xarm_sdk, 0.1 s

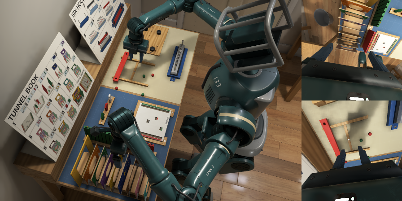R 499 -171 917, -1 2 -100, -100 1 1, 39. L 384 372 1084, -1 0 -100, 0 -100 0, 110. Base. Camera 223 770 2067, 11 -53 -84, -97 -26 4
right.set_servo_cartesian([499.3, -170.7, 917.0, 179.4, 0.9, -90.7])
right.set_gripper_position(303)
left.set_servo_cartesian([384.3, 372.0, 1083.8, -179.9, 0.7, -0.1])
left.set_gripper_position(850)
base.move(0.0, 0.0, 0.0)

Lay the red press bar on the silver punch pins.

right.set_servo_cartesian([549.8, -151.1, 915.0, 179.9, 0.9, -90.7])
left.set_servo_cartesian([384.6, 372.0, 1083.4, -180.0, 0.7, -0.1])
base.move(-0.1, -0.1, 0.0)
